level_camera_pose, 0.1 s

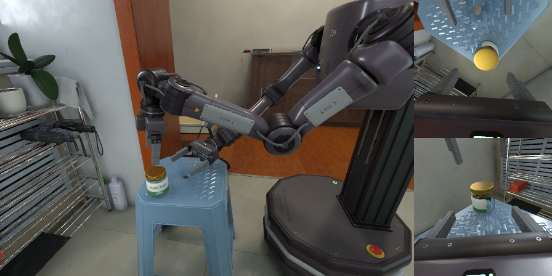R -93 379 606, -76 21 -61, -63 0 78, 109. L -173 290 542, -16 99 3, 39 9 -92, 92. Camera 901, -1 42 91, 100 3 0
R477595401424521439437500578109 L457573385484599503539509408092

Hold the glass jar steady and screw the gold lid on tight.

R477594402424521439437500578109 L457572385483599503539509408095
